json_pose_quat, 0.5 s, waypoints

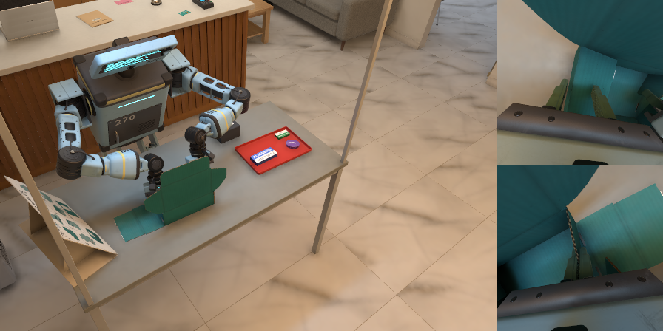R 515 -96 859, 40 -13 -91, -31 -95 -1, 2. L 513 110 917, 33 -9 -94, -5 -100 7, 45. Base. Camera 1580 -467 2178, -57 44 -70, 58 81 4
{"right": {"position": [0.515, -0.096, 0.859], "rotation": [0.032, 0.964, -0.155, 0.215], "gripper": 0.002}, "left": {"position": [0.513, 0.110, 0.917], "rotation": [0.041, 0.984, -0.017, 0.171], "gripper": 0.045}, "base": [0.000, 0.000, 0.000]}

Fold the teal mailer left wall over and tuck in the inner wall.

{"right": {"position": [0.515, -0.095, 0.851], "rotation": [0.031, 0.965, -0.150, 0.214], "gripper": 0.000}, "left": {"position": [0.489, 0.117, 0.905], "rotation": [0.052, 0.985, 0.130, 0.097], "gripper": 0.095}}
